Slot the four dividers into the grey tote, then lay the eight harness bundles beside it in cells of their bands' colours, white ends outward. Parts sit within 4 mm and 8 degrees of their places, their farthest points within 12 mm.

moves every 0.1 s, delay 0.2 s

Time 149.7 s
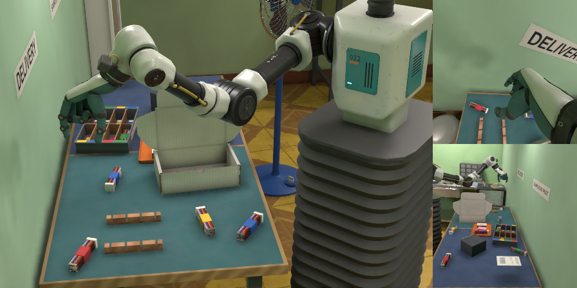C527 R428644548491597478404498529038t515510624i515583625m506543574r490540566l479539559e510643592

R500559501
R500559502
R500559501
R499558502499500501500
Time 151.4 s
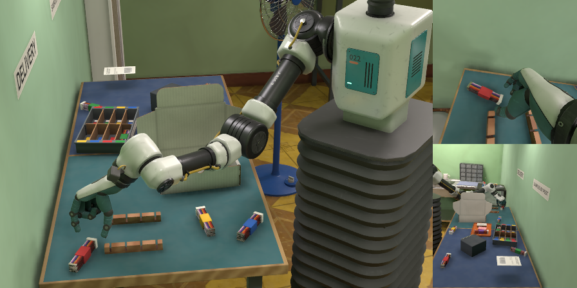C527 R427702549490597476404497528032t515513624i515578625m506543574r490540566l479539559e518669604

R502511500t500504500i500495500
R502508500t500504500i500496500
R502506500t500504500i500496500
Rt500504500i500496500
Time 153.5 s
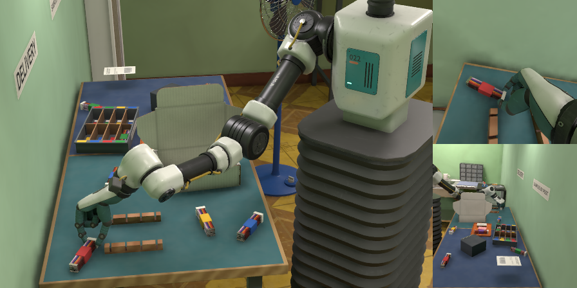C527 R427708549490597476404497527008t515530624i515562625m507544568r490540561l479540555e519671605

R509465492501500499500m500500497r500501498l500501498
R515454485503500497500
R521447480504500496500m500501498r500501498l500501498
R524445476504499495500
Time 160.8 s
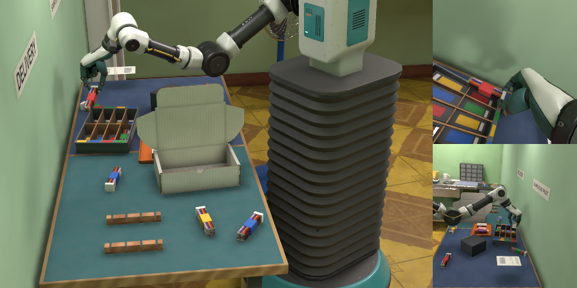C527 R403682718497600501400497506009t516530624i515563625m507546563r490543556l478542551e497665739

R500507502500499501500
R501502500
hold
hold
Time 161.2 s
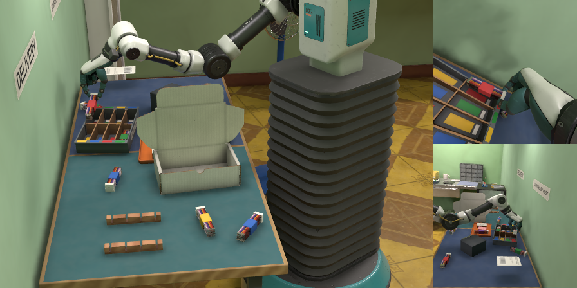C527 R401688722496600502400496503009t516530624i515563625m507546563r490543556l478542551e499669745

hold
R503503499502498500500t501520493i504480492
R504508499503496499500
R504515499502496499500
R502517499501498500500
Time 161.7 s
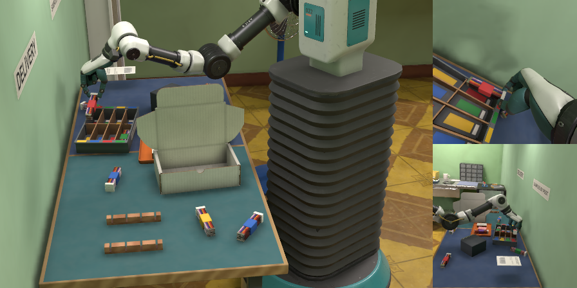C527 R401689722496600503400496502009t516530624i515563625m507546563r490543556l478542551e499670745

R501518500
R501514499
R502509498
R502505497
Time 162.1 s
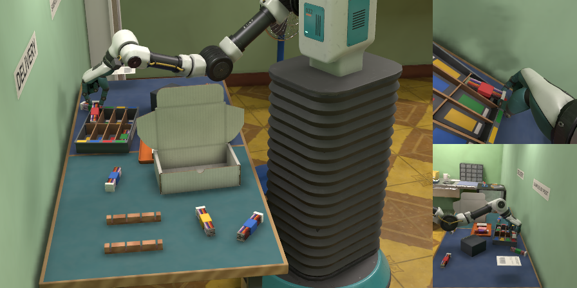C527 R402696722496600505400497498009t515530624i517562625m507546563r490543556l478542551e501672745

R502502498
R501500498
hold
Rt503520493
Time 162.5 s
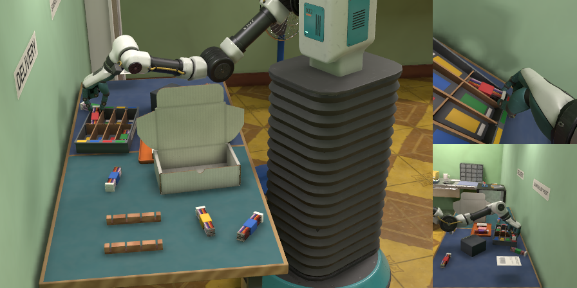C527 R402699721496600505400496498009t515530624i517562625m507546563r490543556l478542551e501672745

hold
hold
hold
Rt502510497i501490497
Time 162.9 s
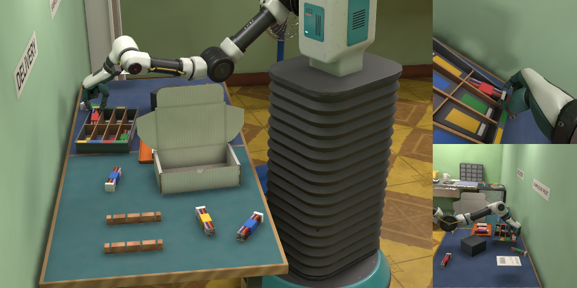C527 R402700721496600505400497498009t515530624i517562625m507546563r490543556l478542551e501672745

Rt499500500i500499500
Rt500498500i500502500
Rt500496500i500504500
R502499500t500490500i500511500m500499503r500499502l500499501
Rt500482500i499519500m500499506r501496504l501497503
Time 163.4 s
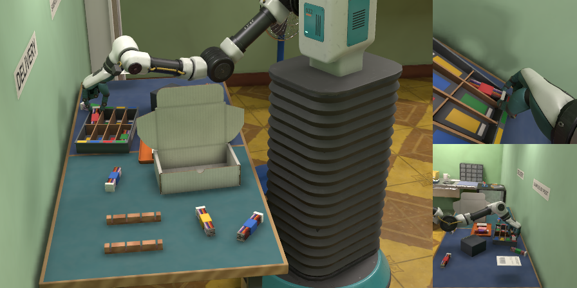C527 R402700720496600505400496498013t515527624i517564625m507546563r490543556l478542551e501672745

Rt500486500i499515500r500499505l500499504
Ri499509500m499500506r500499503l500499503
R501498500i499502500m499500505r500501505l500501504
Rm500499505l501499504
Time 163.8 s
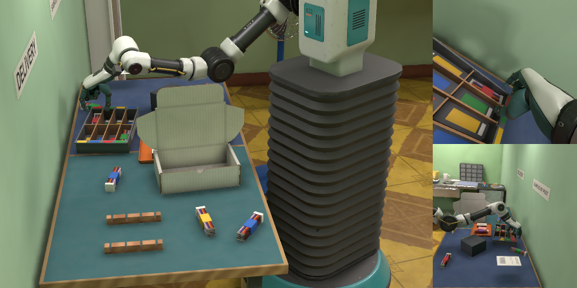C527 R402700721496600505400496498036t515512624i516582626m507544568r490541560l478540554e501673745

Rm500499503l501499504
Rr500500502
hold
Rr500499501
R501494500500499500500r500499501
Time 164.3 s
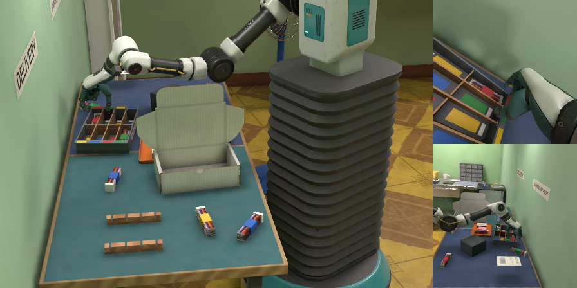C527 R402700721496600505400496498038t515510624i515583626m506543574r490541565l479539559e501672745

R501488501500498500500
R500484506501494500500
R499484513503487500500
R498488520504479501500
R497495524505473501500
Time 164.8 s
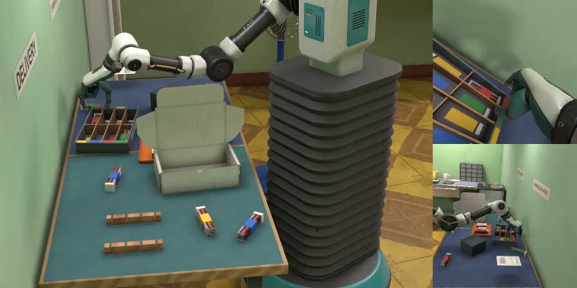C527 R401697721496600505400497495038t515510624i515583626m506543574r490540566l479539559e500672746

R497499527506471501500
R496500527506470501500
R497500526505469501500
R497501525505469502500
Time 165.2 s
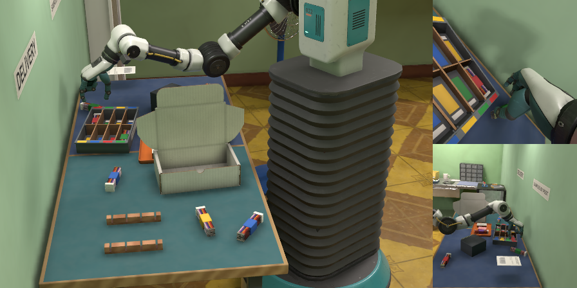C527 R400695731493599510408497462038t515510624i515583626m506543574r490540566l479539559e498671757

R497505523504470504500
R497510519503472505500
R497513514502476505500
R498511508500482504500
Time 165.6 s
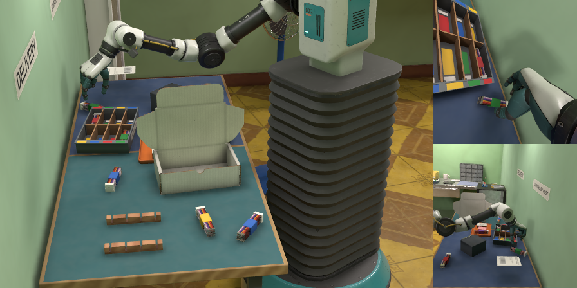C527 R397696741485598513432499427038t515510624i515583626m506543574r490540566l479539559e495668770

R499507504500489503500
hold
hold
hold
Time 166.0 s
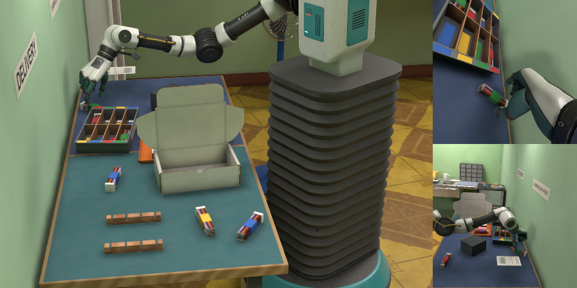C527 R396702745476597509454497411038t515510624i515583626m506543574r490540566l479539559e494665775

hold
R501501500t500505500i500495500
R501504499
R501507499t500505500i500495500
R502510499500499501500t500504500i500495500
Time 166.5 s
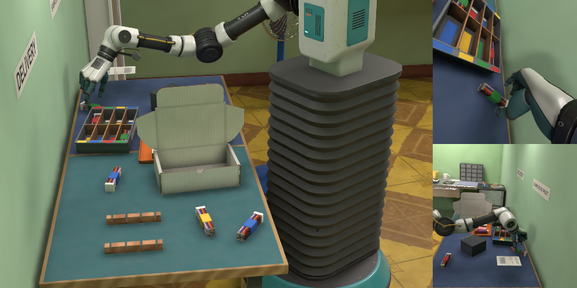C527 R396702745476597509454497411036t515511624i515582626m506543574r490540566l479539559e494665775

R502512500t500503500i500495500
R502511500t500503500i500495500
R501508500t500504500i500494500
R502505499t500504500i500494500
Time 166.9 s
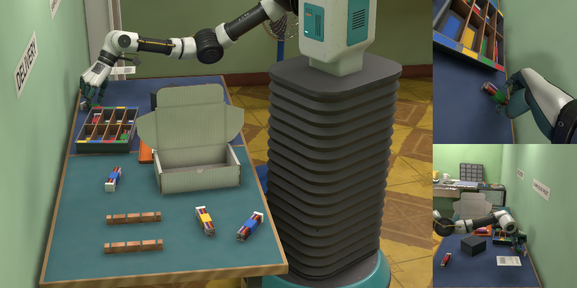C527 R395707745475596509455497411027t515517624i515575626m506543574r490540566l479539559e495666774

R502501499t500504500i500494500
Rt500504500i500494500
Rt500504500i500494500
Rt499504500i500494500
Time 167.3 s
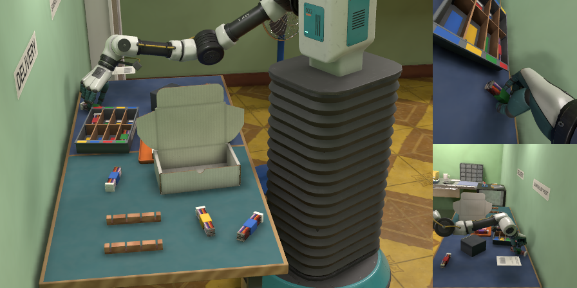C527 R395710745475596509455497411021t515521624i515569626m506543574r490540566l479539559e495667773

Rt499504500i500494500
Rt500504500i501494500
Ri500495499
Rt501511497i502488495m500500498r500500498l500501499
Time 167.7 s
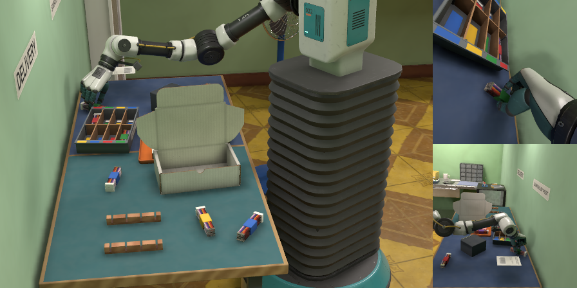C527 R396710745475596509455497411013t515525624i515562626m506543574r490540566l479539559e495667774

Rt502519494i503481492m500500497r500500497l501500497
R501498500t502522493i504480491m500500497
Rt502523493i503480492m500500497r500500497l501500497
Ri503480492m500500497r500500497
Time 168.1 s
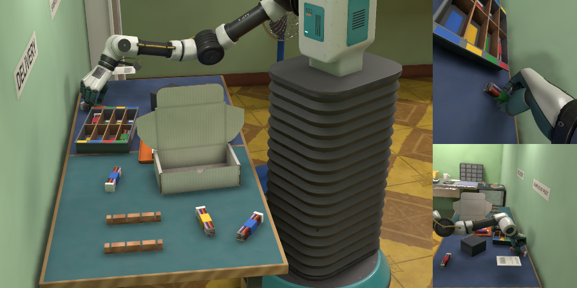C527 R396710745475596509455497411011t515526624i516559625m506544572r490540564l479539558e495667774

R502495500m500500497l500500498
R503489501500501500500m500500497r500500497l500500498
R508484505500503500500
R516481511500506500500m500500497r500501497l500501498
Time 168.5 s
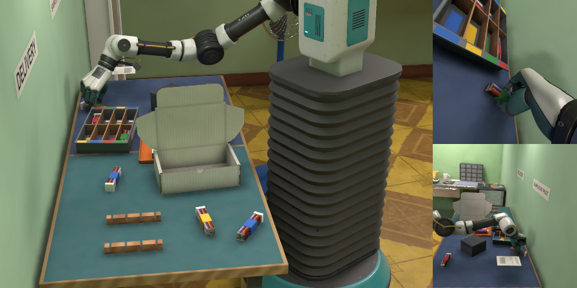C527 R395709745475596509455497411010t515527624i516559625m506544569r491540561l479539555e495667773

R526485516500508500500
R533493517500509500500m500500497l500501498
R532503513499508500500r499501498
R523510507499505499500
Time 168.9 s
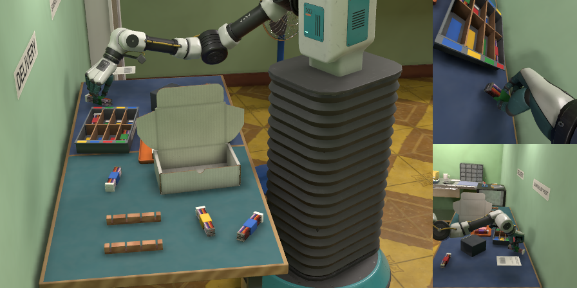C527 R401704749476596511449497414010t515527624i516559625m506544566r491541558l479540553e500670783

R512513502m500501499r499501499l500501499
R505511500
R502507499
hold
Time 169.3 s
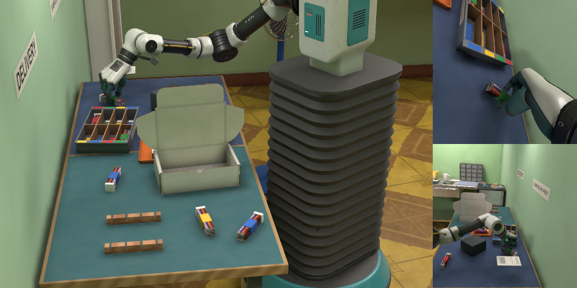C527 R410707752477597512442496418010t515527624i516559625m506544564r490542556l478541551e507673794

R501499500
hold
hold
Rt502517496i503484495r500501500
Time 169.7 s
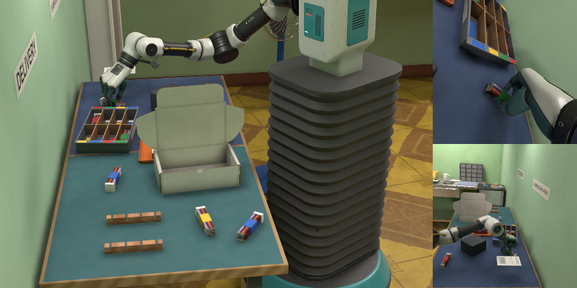C527 R410709752478597512442496418010t515527624i516559625m506545563r490542556l478541551e508673794

R502499500t501506499i501495499
Rt500499500i500501500r500499500
R501497500t500496500i499503499r500499500
R500491500t500495499i499504499
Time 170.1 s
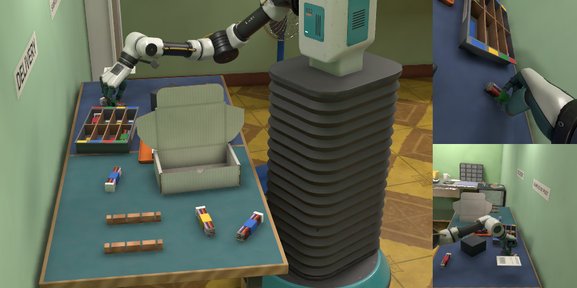C527 R410710752478597512442497418011t515526624i516560626m506545563r490542556l478541551e508673794

R499485501t500484499i499520499m500498503r500500503l500500503
R494480506498500496500t500485500i500521500m500497505r500499503l500499503
R486478512495499492500t500490500i500516500m500499507r500499507l501498506
R480482518493498488500m500500506l500499504
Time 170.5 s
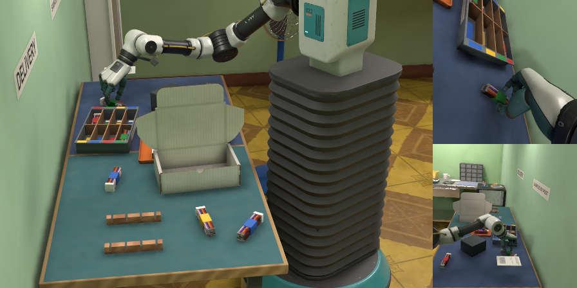C527 R410706753478597512442497418027t515516624i515573625m507544565r490541558l478541552e507672794

R480488518491498487500t500501500m500501506l500500503
R485492513492498490500r500500502l500500502
R493495507495498494500r500500502
R499496502498499497500r500500502
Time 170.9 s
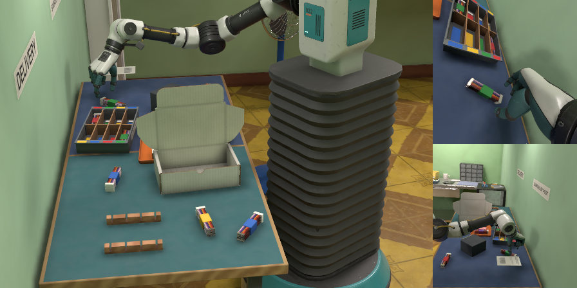C527 R402701759494600501444497417038t515510624i515583625m507543573r490540564l478540557e497663790

Rl501500501
Rr500500501
hold
Rl500499501
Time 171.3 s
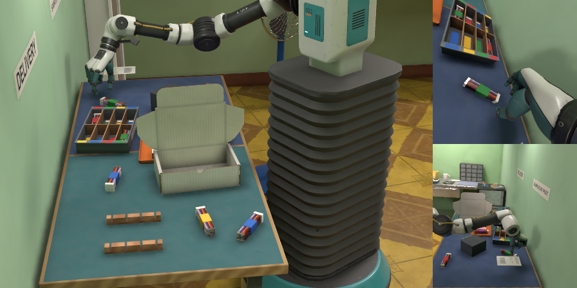C527 R401700760498600498445497417037t515511624i515583625m506543574r490540566l479540559e493659786

R501500500500499500500t500505500i500495500
R501502500499498500500
R501506500499498500500i500495500
R501509500t500504500i500495500
R501511499500499500500i500495500
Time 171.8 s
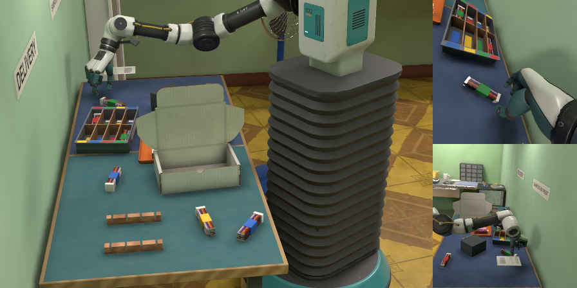C527 R401701760498600497446496416031t515515624i515579625m506543574r490540566l478539560e492658786

R501511499t500503500i500495500
R501510499t500503500i500495500
R502507500t500504500i500495500
R502503500i500496500
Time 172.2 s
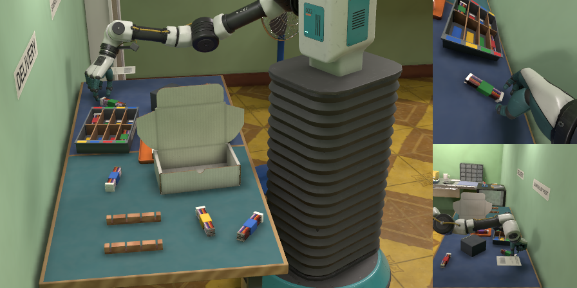C527 R400707760498600497447496415025t515518624i515573625m507543574r490540566l478539560e492659783

Rt500504500i500495500
R502498500t500503500i500495500
Rt500503500i500495500
Rt500503500i500495500
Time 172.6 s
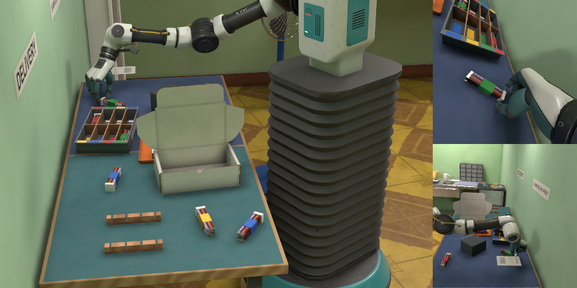C527 R400709760498600497447496415018t515522624i515568625m507543574r490540566l478539560e492659782

Rt500504500i500495500
Rt500504500i500495500
Rt500504500i501495500
Rt500504499i501495498
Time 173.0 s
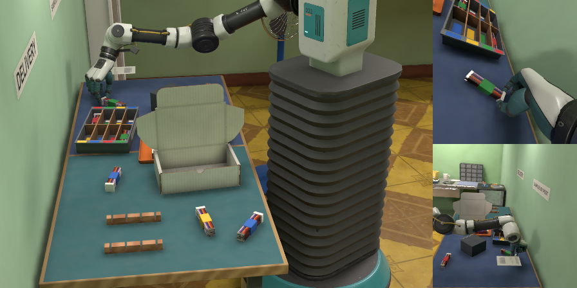C527 R400709760498600497447496415012t515526624i515562626m507543574r490540566l478539560e492659783

Rt501512497i502487495m500500498r500500497l501501498
Rt502520494i503481492m500500497
Rt502521494i503481493m500500497r500500497l501500497
Rt502522494i504481493m500500497r500500497l501500497
Rm500500497r500500497
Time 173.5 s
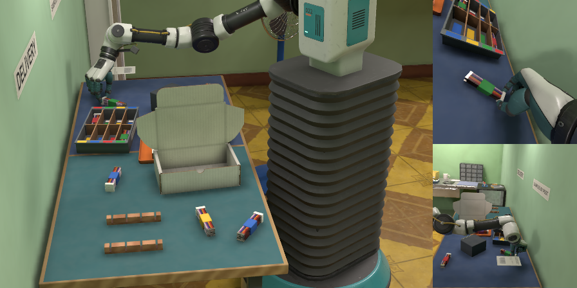C527 R400709760498600497447496415010t515527624i516560625m507543572r490540564l479539558e492659783

Ri503480492m500500497r500500497l500500498
Rt503520494m500500497r500500497l500500498
hold
Rm500500497r500501497l500501498
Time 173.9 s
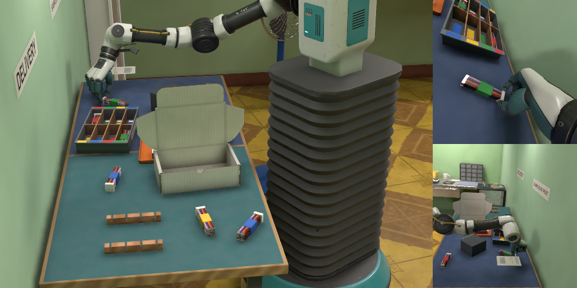C527 R400709760498600497447496415009t514528624i518560625m507544569r490540561l479539555e492659783

R503498499
Rm500500497l500501498
hold
Rm500501498r500501499l500501499
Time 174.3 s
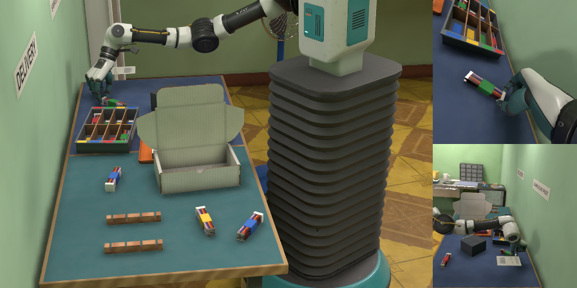C527 R400709760498600497447496415009t515528624i516560625m507544565r490541558l479540553e492659783

hold
R502497500
R502492500r499501499
R502485499501501500500
R504476493503504499500
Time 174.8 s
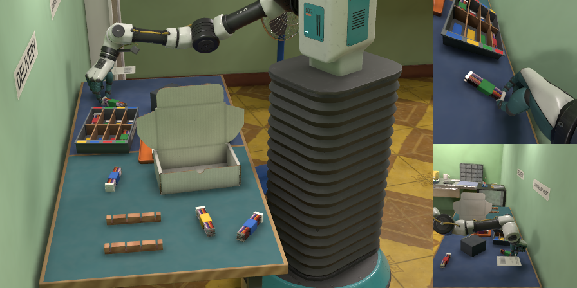C527 R401708760498600497447496415010t515528624i516560625m507545563r490542556l478541551e492659783

R506470486505507498500
R507467478508511498500
R508468471511515497500
R509471467511520498500
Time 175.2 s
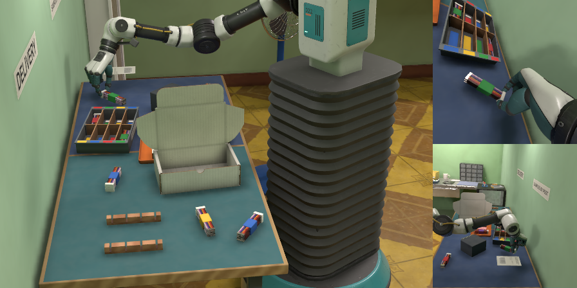C527 R402700757500600502442501419010t515528624i516560625m507545563r490542556l478541551e493660784

R509474466511523499500
R509478467509524502500
R509481468508525504500
R510486470506526506500
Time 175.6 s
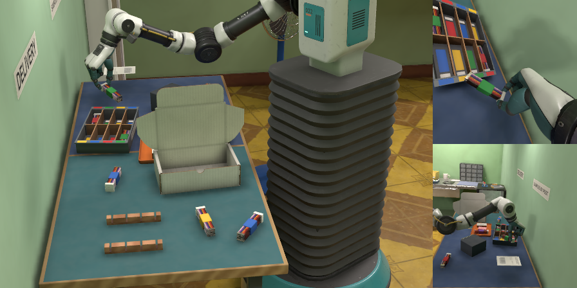C527 R405689745505599516422514439010t515528624i516560625m507545563r490542556l478541551e493664772

R510489469505526508500
R510493469504526510500
R510496470504525510500
R509503473504522509500
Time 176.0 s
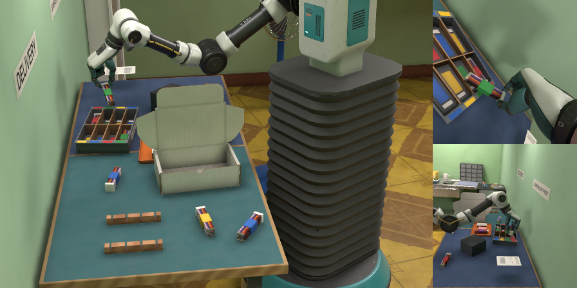C527 R408684732503598522404509472010t515528624i516560625m507545563r490542556l478541551e496669754

R507507477503518508500
R505510486502511506500
R503509494501505503500
R502506499501502501500
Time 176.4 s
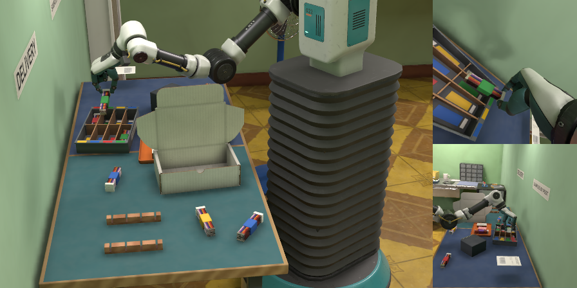C527 R411686722498597525400497501010t515528624i516560625m507545563r490542556l478541551e503672739

hold
hold
hold
R501504499502498499500
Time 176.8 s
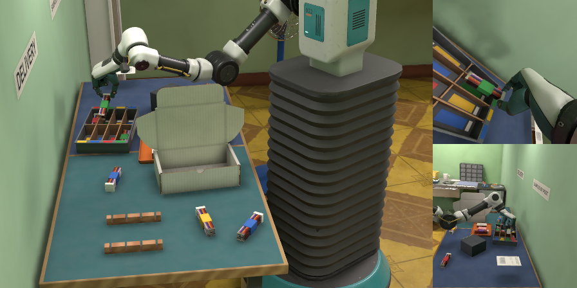C527 R411689721497596527400496504010t515528624i516560625m507545563r490542556l478541551e505673737

R500510499504496498500
R500516499
R501518500
R502517500
R502513499
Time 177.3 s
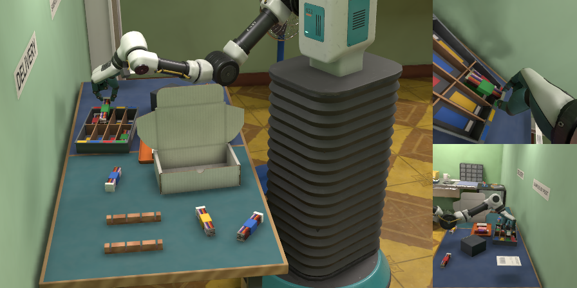C527 R410693721498595530400498500010t515528624i516560625m507545563r490542556l478541551e505673737

R501509498
R501505498
R501502498
R502500498
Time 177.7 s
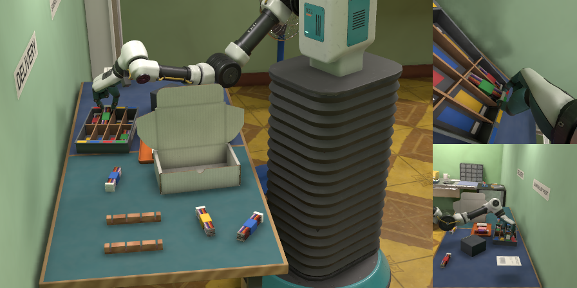C527 R411699721498595530400498500010t515528624i516560625m507545563r490542556l478541551e507675737

hold
hold
hold
hold
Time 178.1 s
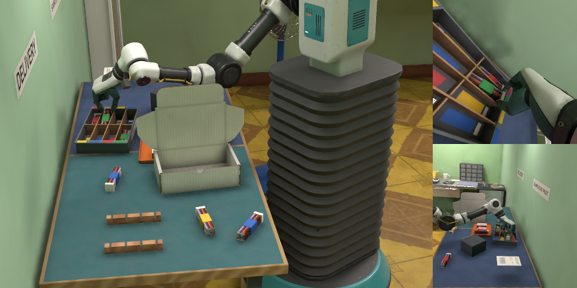C527 R411700720498595530400498500010t515528624i516560625m507545563r490542556l478541551e507675737

hold
R500499499
hold
hold
Rt503521493i503481493r500501500
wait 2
R501499500t502511497i502490497
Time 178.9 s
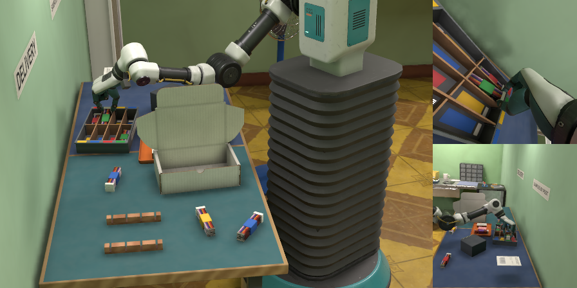C527 R410700720498595530400498500010t515528624i516560625m507545563r490542556l478541551e507675737

Rt500499500i500499500r500499500
Rt500498500i500502500
R502498500t500496500i500504500
R502493500t500491500i499513500m500500502r500499502l500499501
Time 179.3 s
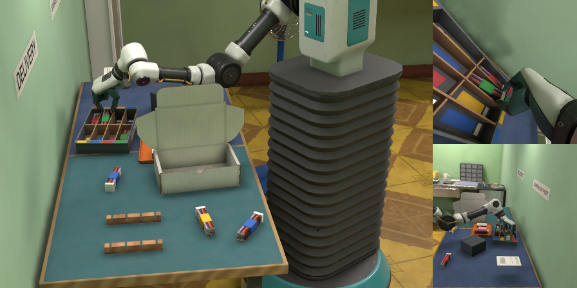C527 R410700720498595530400498500011t515527624i516561625m507545563r490543556l478541551e507675737

R501484499t501481499i500525499m500497504r500499504l500499504
R501469496502502500500t500487500i500519500m500499509l500499503
R503458492503505500500t500493500i500510500m500499507r500499506l501499505
R504449487505507499500i500501500m499501506l500500503
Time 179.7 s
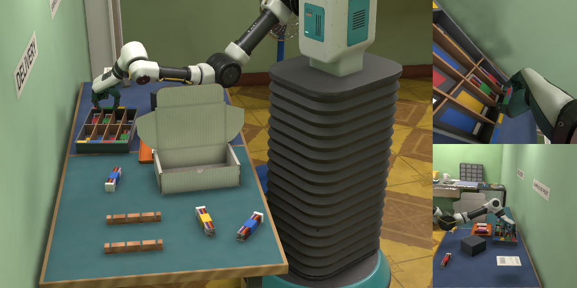C527 R410699720498595530400498500022t515520624i515569626m507544564r490541557l478541552e506674736

R505445485506509499500t500501500i500499500m499501503r500500504
R505441484507510499500i500499500r500500502l500500502
R506442483506510499500m500500501r500500502
R506443483506509499500m500500501
